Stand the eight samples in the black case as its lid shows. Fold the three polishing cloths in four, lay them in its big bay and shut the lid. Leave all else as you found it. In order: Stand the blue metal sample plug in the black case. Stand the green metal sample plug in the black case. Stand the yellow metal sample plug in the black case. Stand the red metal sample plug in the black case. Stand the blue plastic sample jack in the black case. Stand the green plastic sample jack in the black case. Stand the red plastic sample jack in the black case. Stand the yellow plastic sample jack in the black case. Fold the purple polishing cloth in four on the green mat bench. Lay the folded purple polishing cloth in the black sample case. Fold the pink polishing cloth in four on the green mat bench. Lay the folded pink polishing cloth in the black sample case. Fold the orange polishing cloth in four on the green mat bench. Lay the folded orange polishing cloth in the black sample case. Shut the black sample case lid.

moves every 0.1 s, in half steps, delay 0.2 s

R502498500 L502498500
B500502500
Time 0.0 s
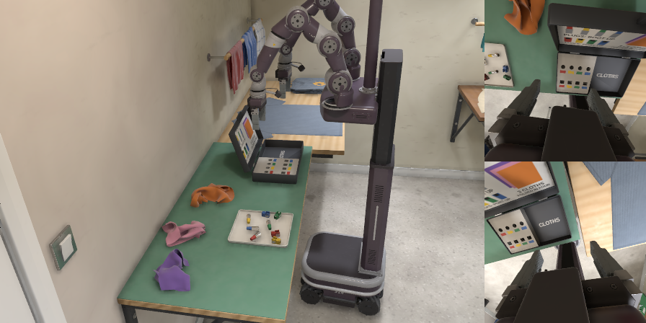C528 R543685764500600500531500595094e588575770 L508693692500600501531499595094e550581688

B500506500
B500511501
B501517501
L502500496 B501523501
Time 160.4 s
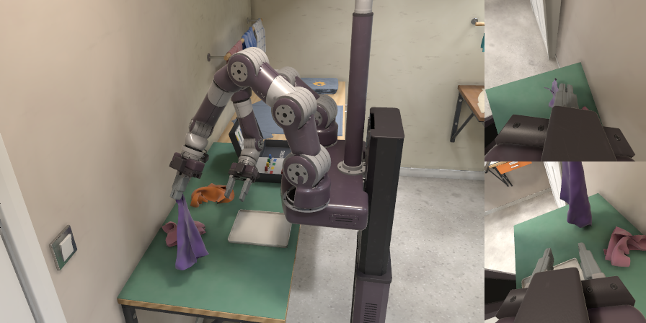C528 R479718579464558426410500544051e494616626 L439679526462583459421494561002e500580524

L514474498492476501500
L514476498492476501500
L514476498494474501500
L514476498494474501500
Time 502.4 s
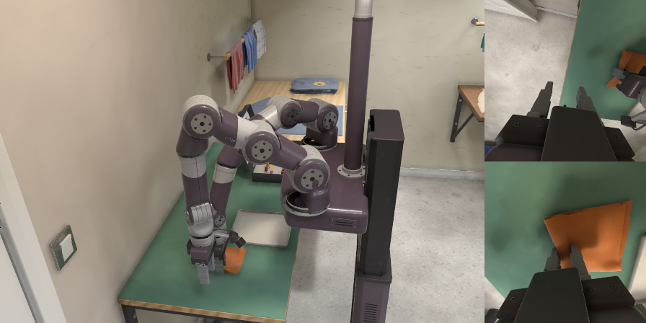C528 R465762536501600504521496598023e492644552 L461726489500600500521500598048e469600490

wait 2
R505500505500500500492
R505500507500500500490
R505500509
R505502507500500500493
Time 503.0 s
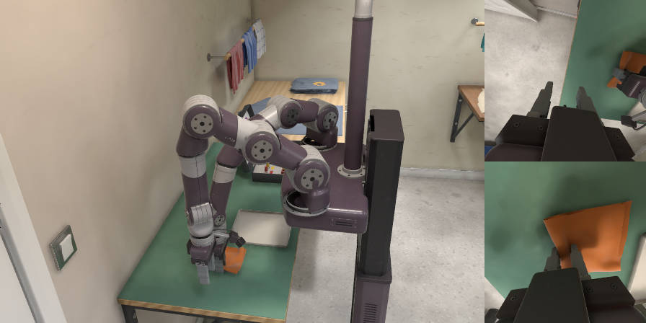C528 R465762537501600504521496598014e492643552 L461726489500600500521500598048e469600490

R505502507500500500493
R505502507500500500495
R505502509500500500495
R505502511500500500495
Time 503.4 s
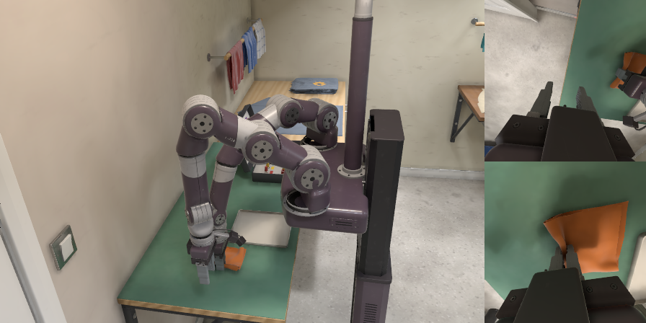C528 R466762538501600504521496598009e492643552 L461726489500600500521500598048e469600490

hold
hold
hold
R505488507
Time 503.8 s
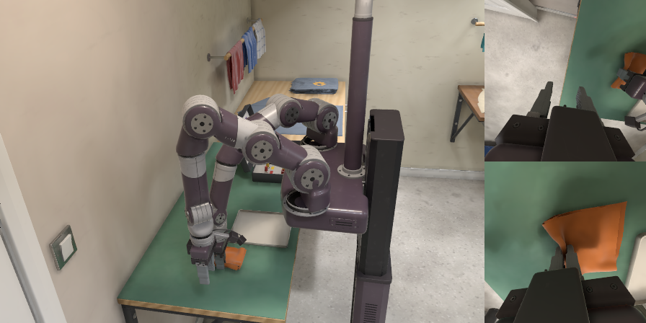C528 R466762539501600503521497598009e492643553 L461726489500600500521500598048e469600490

R505474511
R504458514
R506450515
R506444519
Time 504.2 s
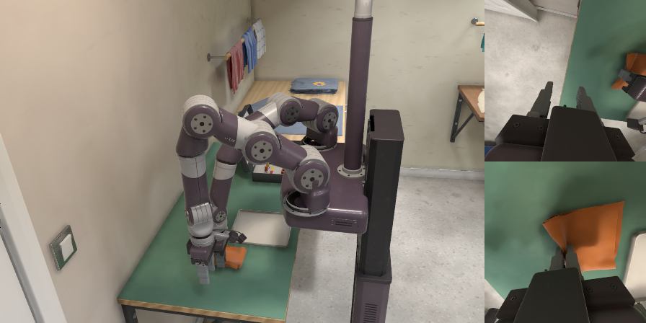C528 R466759540501600503521497598009e492638554 L461726489500600500521500598048e469600490

R507444523
R507444529
R510444533
R510442533
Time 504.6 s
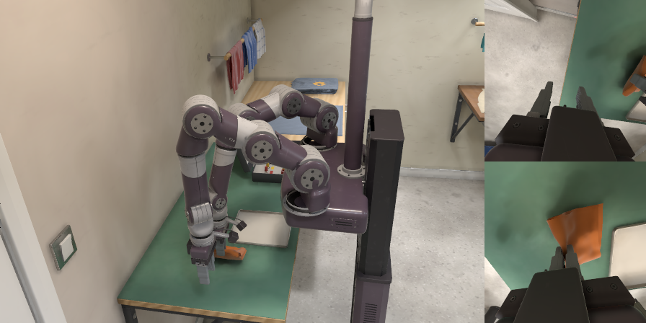C528 R467748544501600503521497598009e493626557 L461726489500600500521500598048e469600490

R512442535
R512444535
R512448535
R510458531
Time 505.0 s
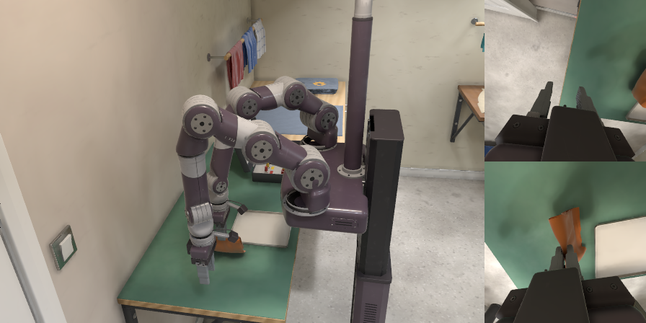C528 R469736551500600503521497598009e495615563 L461726489500600500521500598048e469600490

R509468523
R505482511
hold
hold
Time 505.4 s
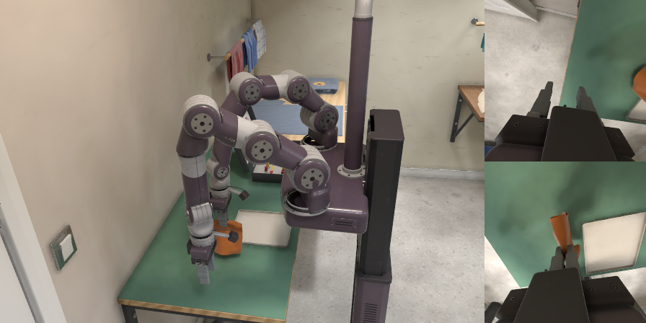C528 R470728557501600503521497598009e498608567 L461726489500600500521500598048e469600490

hold
hold
hold
hold
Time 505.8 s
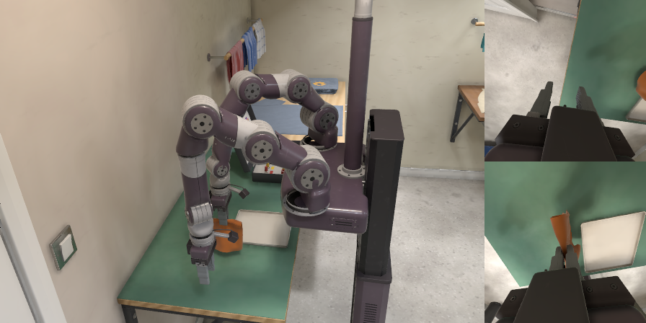C528 R470728557501600504521496598009e498608566 L461726489500600500521500598048e469600490

hold
hold
hold
hold
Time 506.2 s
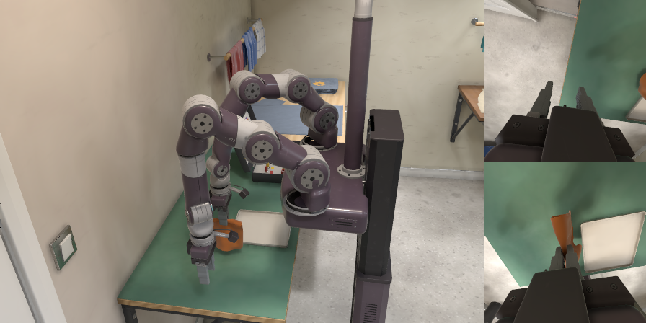C528 R470728557501600504521496598009e498608566 L461726489500600500521500598048e469600490

hold
hold
hold
hold
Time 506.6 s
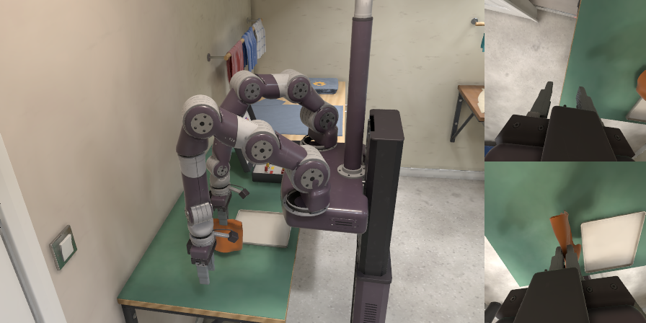C528 R470728557501600504521496598009e498608566 L461726489500600500521500598048e469600490

hold
hold
hold
hold
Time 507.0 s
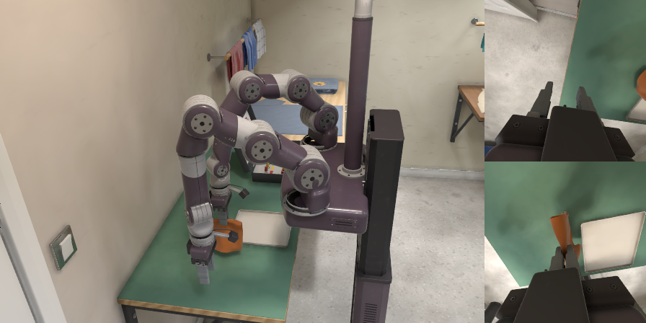C528 R470728557501600504521496598009e498608566 L461726489500600500521500598048e469600490

hold
hold
hold
hold
